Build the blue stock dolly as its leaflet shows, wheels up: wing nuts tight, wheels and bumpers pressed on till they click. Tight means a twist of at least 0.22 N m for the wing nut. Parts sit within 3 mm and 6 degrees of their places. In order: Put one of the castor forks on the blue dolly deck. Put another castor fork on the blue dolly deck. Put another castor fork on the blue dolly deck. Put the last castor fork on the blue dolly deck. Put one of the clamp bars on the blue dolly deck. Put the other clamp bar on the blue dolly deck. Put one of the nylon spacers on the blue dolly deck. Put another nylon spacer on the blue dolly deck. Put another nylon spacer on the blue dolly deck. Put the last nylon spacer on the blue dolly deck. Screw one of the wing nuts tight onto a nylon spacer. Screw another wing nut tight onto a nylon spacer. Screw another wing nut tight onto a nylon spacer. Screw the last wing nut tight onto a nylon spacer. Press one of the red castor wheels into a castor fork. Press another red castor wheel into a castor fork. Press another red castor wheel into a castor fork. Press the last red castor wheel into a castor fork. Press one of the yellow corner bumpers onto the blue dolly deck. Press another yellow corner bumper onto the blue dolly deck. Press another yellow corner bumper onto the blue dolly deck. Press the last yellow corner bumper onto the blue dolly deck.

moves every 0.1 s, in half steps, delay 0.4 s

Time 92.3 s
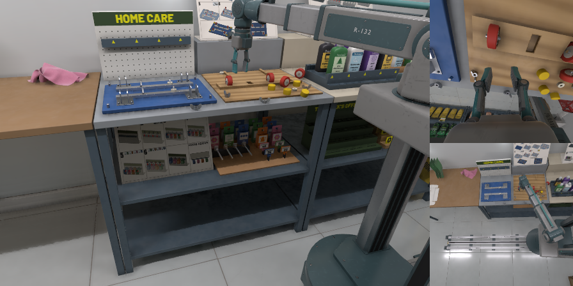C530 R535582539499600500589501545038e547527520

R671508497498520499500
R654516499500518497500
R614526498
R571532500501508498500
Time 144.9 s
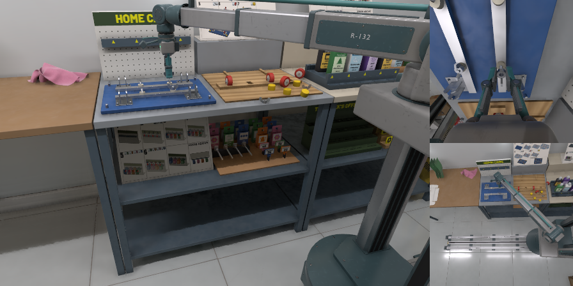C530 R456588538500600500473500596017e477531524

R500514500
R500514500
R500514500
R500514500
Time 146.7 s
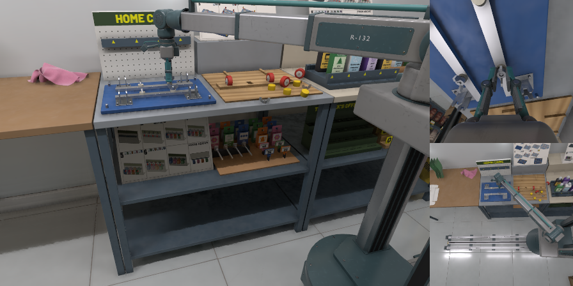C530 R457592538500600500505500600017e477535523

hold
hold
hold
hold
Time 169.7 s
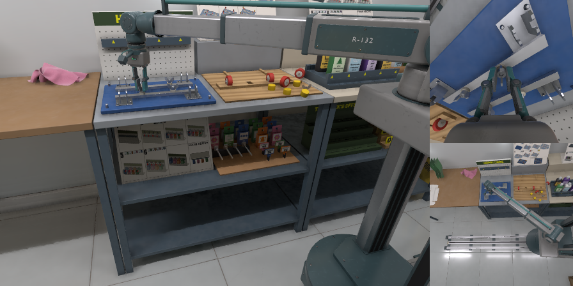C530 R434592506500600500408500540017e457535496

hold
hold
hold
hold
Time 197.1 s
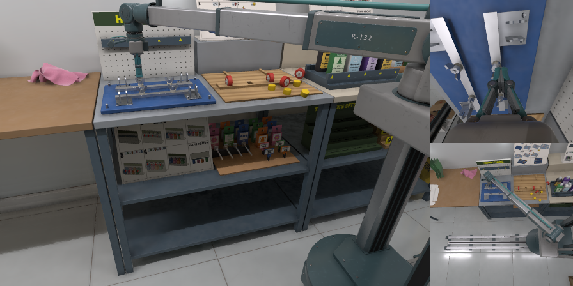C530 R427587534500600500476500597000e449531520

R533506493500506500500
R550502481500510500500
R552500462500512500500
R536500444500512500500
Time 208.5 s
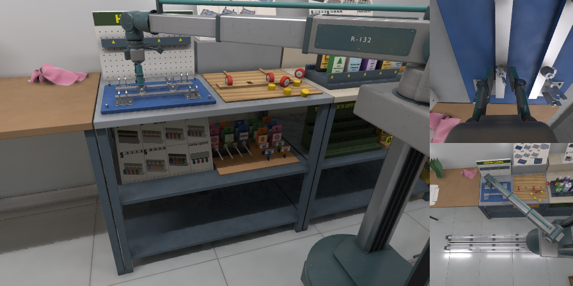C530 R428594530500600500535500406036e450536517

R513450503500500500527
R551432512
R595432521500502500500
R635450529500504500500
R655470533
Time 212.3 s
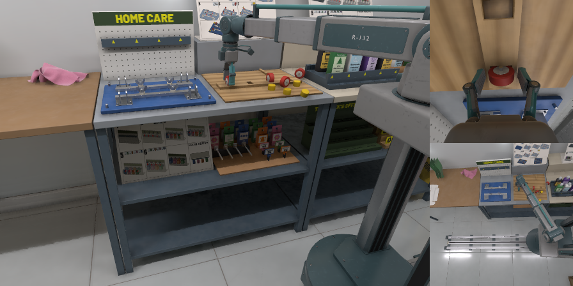C530 R520598550500600500526500403065e537540531

R500500500500500500490
R500500500500500500490
hold
hold
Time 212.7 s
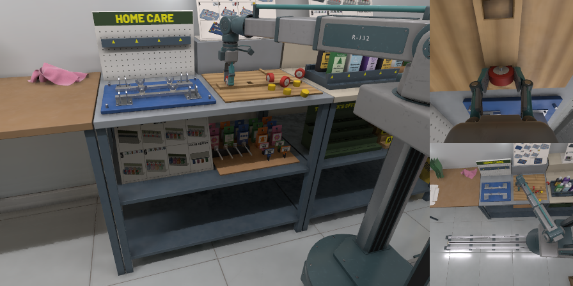C530 R520598550500600500526500403048e537540531

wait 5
R500474500
R494446501
R470408502
R439390503
R395402507
R361432508
R337466510
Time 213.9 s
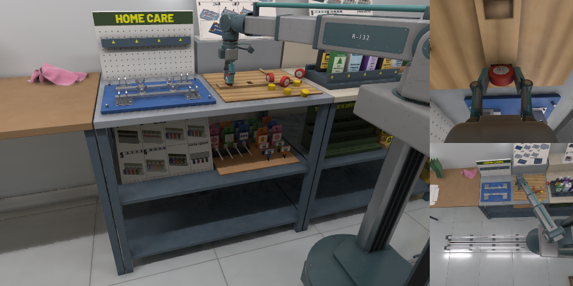C530 R520594550500600500526500403048e536537531

R329488511498498499500
R336504508
R354514508
R394526506
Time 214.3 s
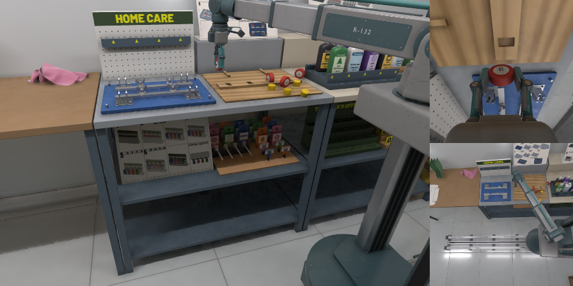C530 R506579551500600500526500403048e523523532

R435532502500500503500
R470528502
R490518500
hold
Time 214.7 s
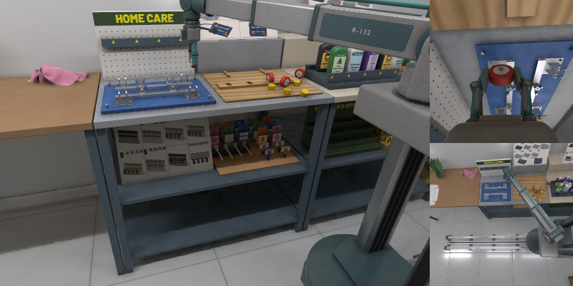C530 R479578552501600500527499404048e497523536

hold
hold
hold
R500504500
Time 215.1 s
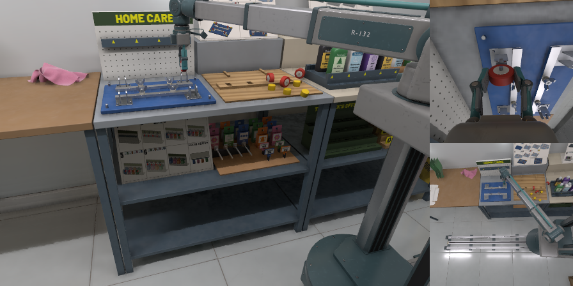C530 R471583553500600500527500404048e490527537

R498508499
R498512499500498500500
R498512499
R500514500
R500514500
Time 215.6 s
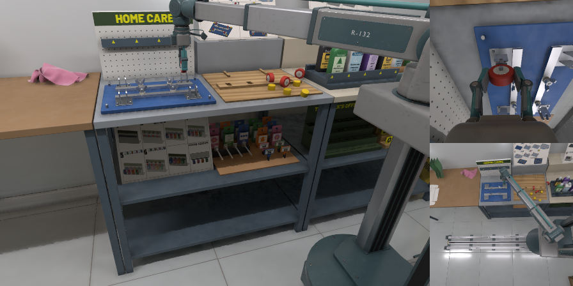C530 R471583552500600500527500404048e490527536

R500514500
R500514500
R500514500
R498514499
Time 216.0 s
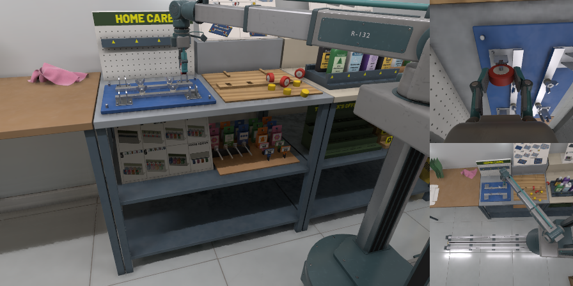C530 R470585552500600500528500404048e490529536

R498514499
R498514499
R499514502
R499516502
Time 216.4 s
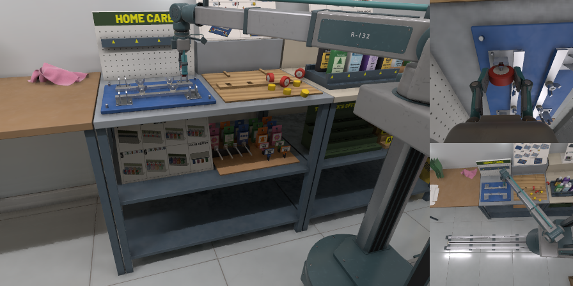C530 R470588552500600500528500404048e490531536

R500516500
R498516499
R498514499
R498514499
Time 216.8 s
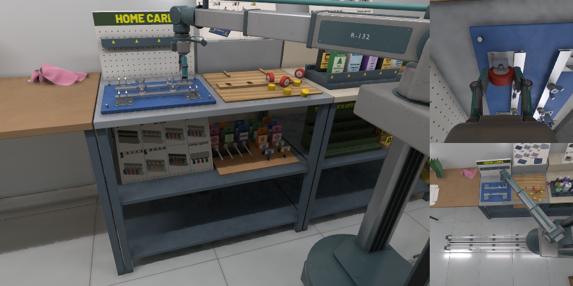C530 R470590552500600500528500404048e490533536

R500514500
R500502500
R498502499
hold
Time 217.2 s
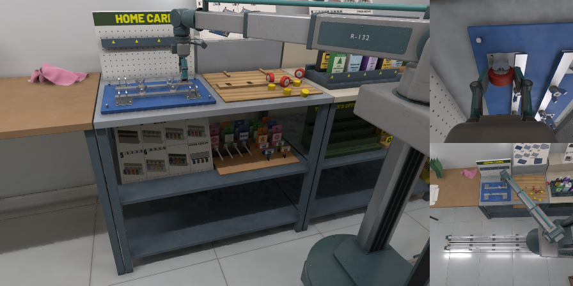C530 R471592552500600500528500404048e490535536

hold
hold
hold
R497500498
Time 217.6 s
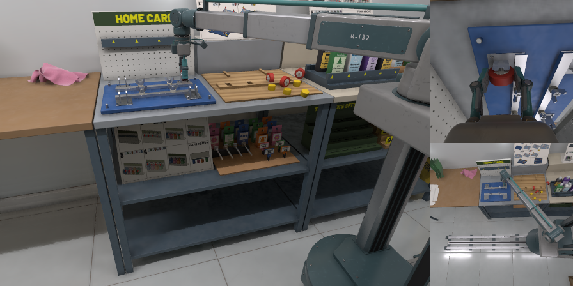C530 R471592553500600500528500404048e490535536

R497498498
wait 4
R497500498500500500515
hold
hold
hold
R502500501
hold
hold
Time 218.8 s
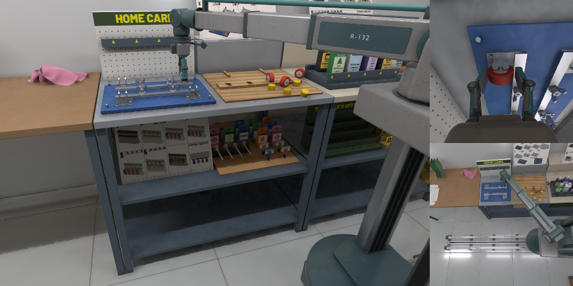C530 R470592552500600500528500404060e489535536

R504474501
R516448502500500500505
R556428506
R603430512
R644450517
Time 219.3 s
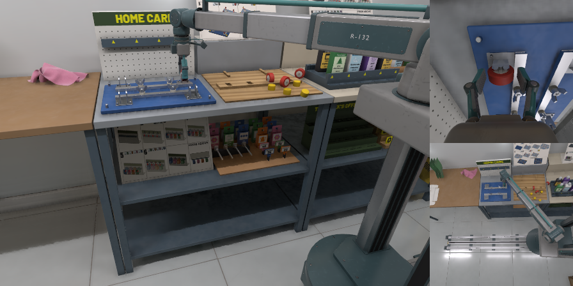C530 R470592552500600500528500404063e489535536

R666472519500500500497
R674490518
R674496518
R676500519
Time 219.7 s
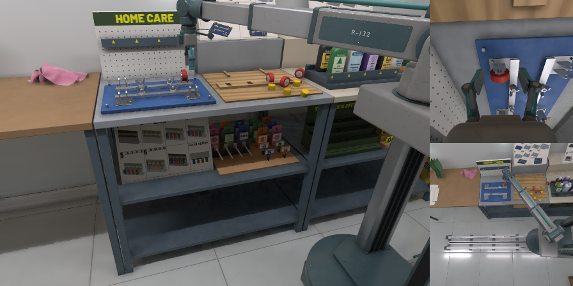C530 R481581554500600500528500404068e496527537

R676500519
R676500519
R676500519
R676504519
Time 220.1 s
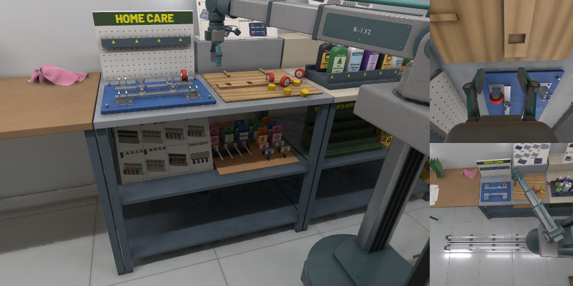C530 R509579557500600500528500404065e523524538

R673508519
R660524516
R639540515
R594550510
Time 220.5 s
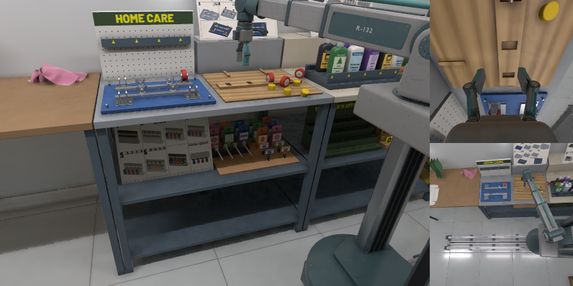C530 R539579560499600500528500404065e550524539

R550550504501502498500
R519538502
R506526499
hold
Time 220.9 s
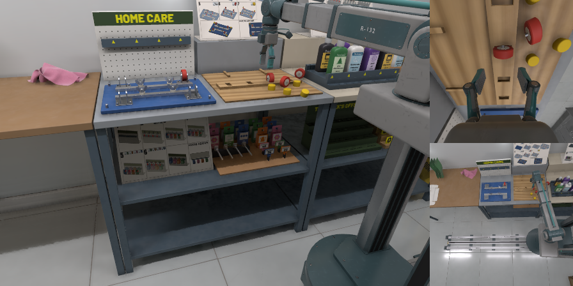C530 R565584563499600500528500404065e574527541

hold
hold
hold
R498516499
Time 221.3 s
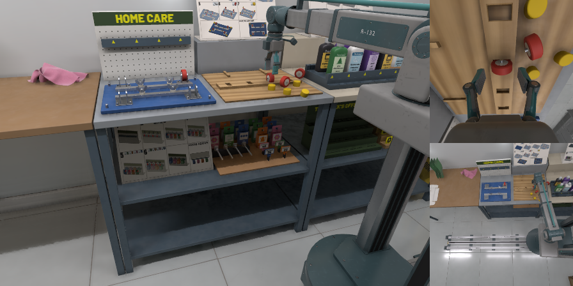C530 R569590564500600500527500404065e579533541

R498532499
R498542499
R498540499
R498528499
R500518500
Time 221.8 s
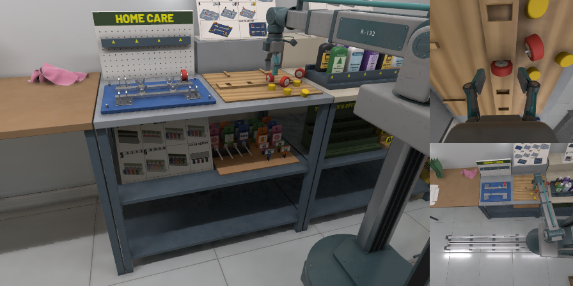C530 R569591563500600500527500404065e579534540

hold
R500504500
hold
R500500500500500500460
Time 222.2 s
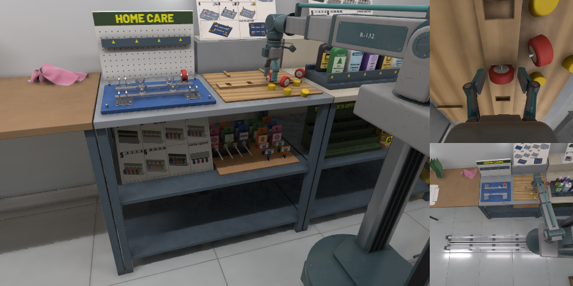C530 R569597563500600500527500404065e579539540

R500500500500500500460
R500500500500500500460
R500500500500500500460
R500500500500500500460
R500500500500500500490
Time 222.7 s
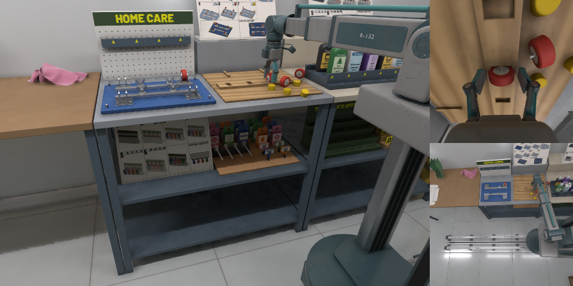C530 R569598563500600500527500404065e579540540

R500500500500500500490
R500500500498500499490
hold
hold
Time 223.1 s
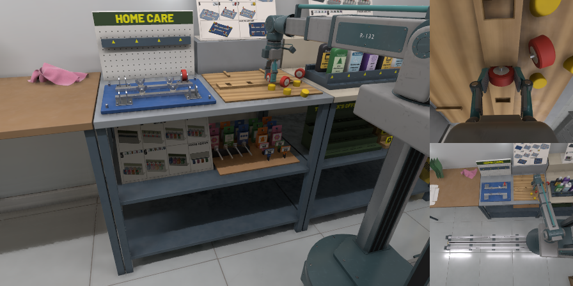C530 R569598563500600500527500404048e579540540

hold
hold
hold
R500476500
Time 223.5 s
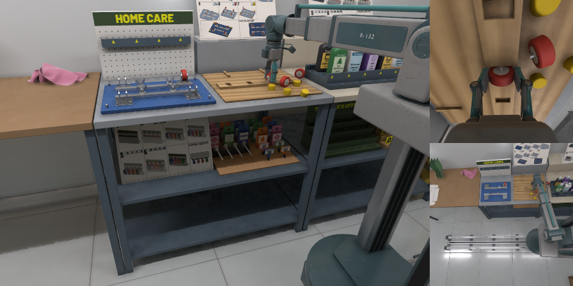C530 R569598563500600500527500404048e579540541

R497448498
R479412488
R454392471
R420402450
R391428432
R372462420499500502500
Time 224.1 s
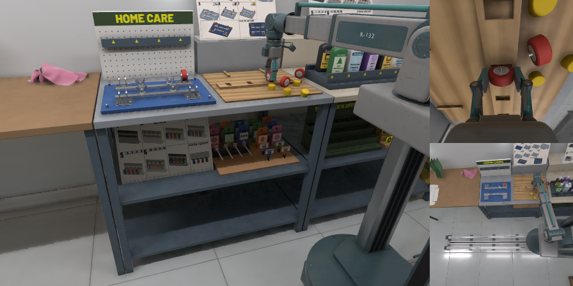C530 R569595563501600500527500404048e579537541

R363484415
R360494413
R358498412
R358498412
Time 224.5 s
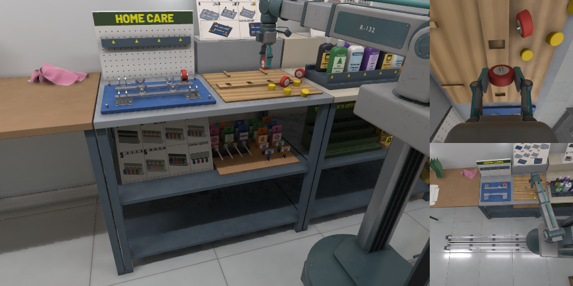C530 R558579556501600500527500404048e569524535

R360500410
R360500410
R358500412
R358500412
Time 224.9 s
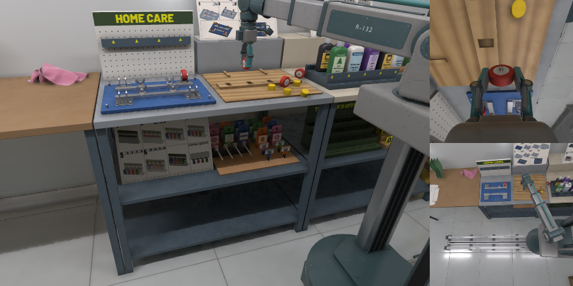C530 R535577542501600500527500404048e550522523

R362502414
R371510419
R386516428
R418526449
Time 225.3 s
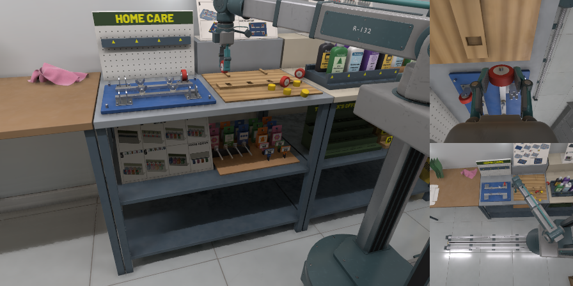C530 R511577527500600500527500404048e529522510

R451530469
R478528486
R492518494
R497508498
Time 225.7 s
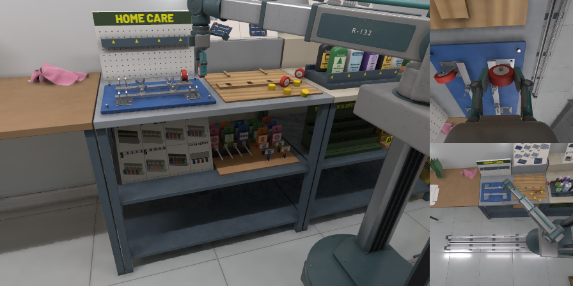C530 R489578513500600500527500404048e510523499

hold
hold
hold
R502504501
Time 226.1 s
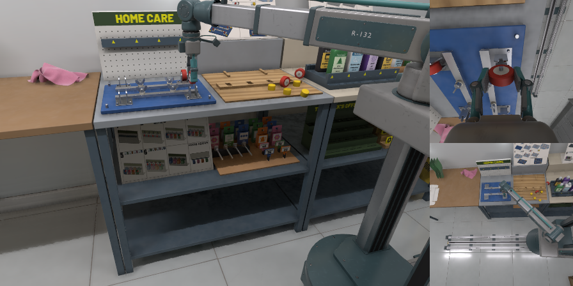C530 R483583509500600499527499404048e504527496

R500508503
R499512502
R499514502
R500514500
R500514500
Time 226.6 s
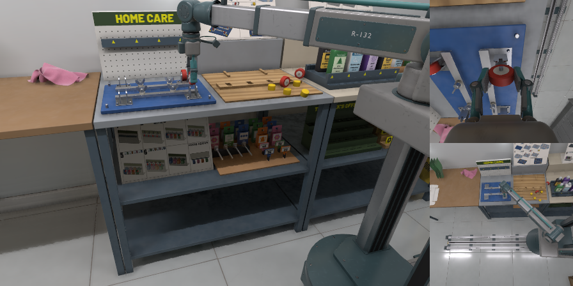C530 R483583509500600499527499404048e504527496

R500514500
R500514500
R500514500
R500514500
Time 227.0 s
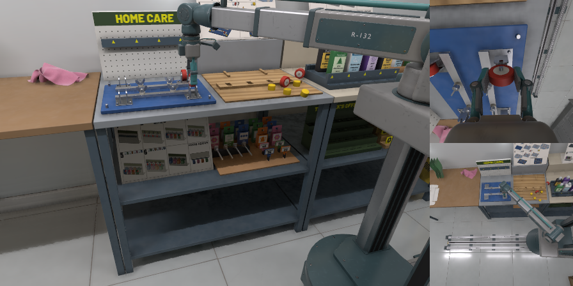C530 R483585510500600499527499404048e504529496

R500514500
R500514500
R500514500
R500514500
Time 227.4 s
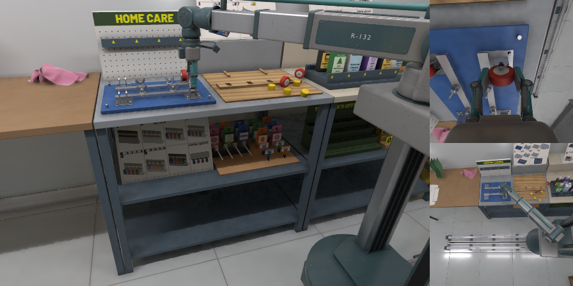C530 R483588510500600499527499404048e504531496

R500516500
R500516500
R500516500
R500514500
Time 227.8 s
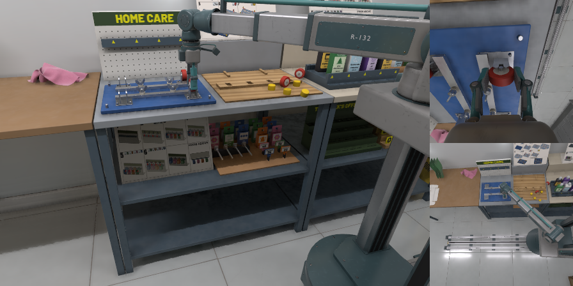C530 R483590510500600499527499404048e504533496

R500516500
R500500500
hold
hold
